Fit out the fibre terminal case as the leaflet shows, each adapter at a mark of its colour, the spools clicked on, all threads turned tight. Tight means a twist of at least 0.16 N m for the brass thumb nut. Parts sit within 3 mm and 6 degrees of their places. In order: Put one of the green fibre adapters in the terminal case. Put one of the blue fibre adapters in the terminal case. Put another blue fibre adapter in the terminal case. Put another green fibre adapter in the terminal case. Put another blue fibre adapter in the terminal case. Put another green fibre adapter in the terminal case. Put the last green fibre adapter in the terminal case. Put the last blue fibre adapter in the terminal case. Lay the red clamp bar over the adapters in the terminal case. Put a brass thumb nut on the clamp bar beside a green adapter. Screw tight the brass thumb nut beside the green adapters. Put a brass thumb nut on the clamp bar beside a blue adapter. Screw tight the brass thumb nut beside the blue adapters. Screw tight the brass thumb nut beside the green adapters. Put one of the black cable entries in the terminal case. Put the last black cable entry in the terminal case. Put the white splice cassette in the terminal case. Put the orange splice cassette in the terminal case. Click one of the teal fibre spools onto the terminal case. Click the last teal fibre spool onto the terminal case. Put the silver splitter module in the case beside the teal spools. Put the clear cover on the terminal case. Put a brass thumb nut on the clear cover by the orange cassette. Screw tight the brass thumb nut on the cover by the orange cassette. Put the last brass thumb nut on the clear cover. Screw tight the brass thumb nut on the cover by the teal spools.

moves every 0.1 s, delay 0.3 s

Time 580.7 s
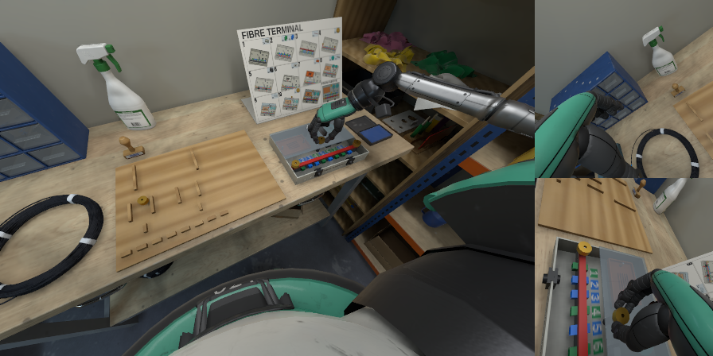C555 R544599359501600500401501513016t515531624i524562625m506564625r490540560l479540555e613539287 L382514278500600500548500412096t515512623i521394624m504394625r487393622l472396602e375524198 E482552

R499500499500541500500i499497499r499501499l500501499
R499500499499543500500t502507498m500495498l500501499
R499500500499547499500t501505499i500497499m500495499r499501499
R500501500500550499500t501504499m500495498r500502499e487512521
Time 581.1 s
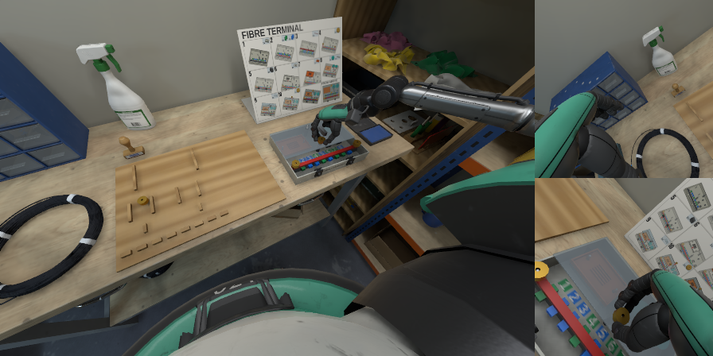C555 R544599359500600499434501575017t514531624i523562625m506565625r491541557l479541552e617534281 L382515278500600500548500412096t515512623i521394624m504394625r487393622l472396602e375524198 E482552

R500501500500553498500m500494498
R500500501500555498500
R501500501499555498500
R501500500499544498500t500502499i500499499m500497499
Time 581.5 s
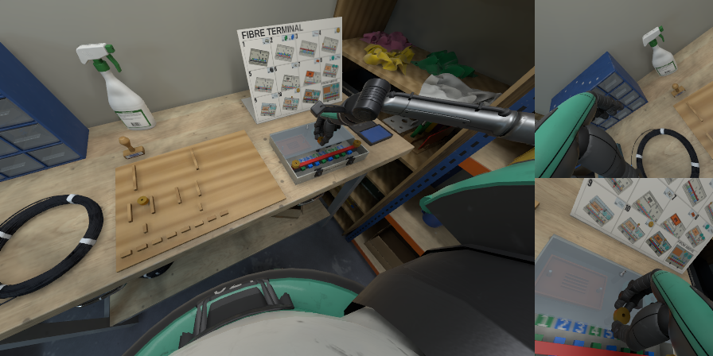C555 R543598359499600499494501600017t515532624i524563625m506566625r490542556l478542551e615537285 L382514278500600500548500412096t515512623i521394624m504394625r487393622l472396602e375524198 E482552

R500500500500524498500t500501500i500501500m500501500
R500500499500496499500t499500500m500502500
R501499498500468500500t500499500i500502500m500502500
R501499498500451500500t500498500i500503500m500502500
